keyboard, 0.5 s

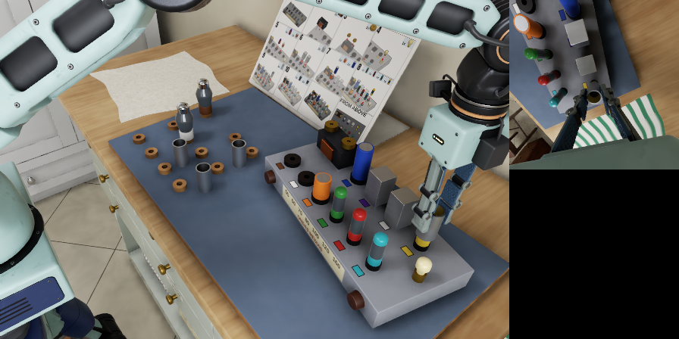R 267 457 423, 0 100 -1, 91 0 40, 28. Base. Camera 600, 0 66 75, 100 0 0

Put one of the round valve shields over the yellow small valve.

> f14 x28
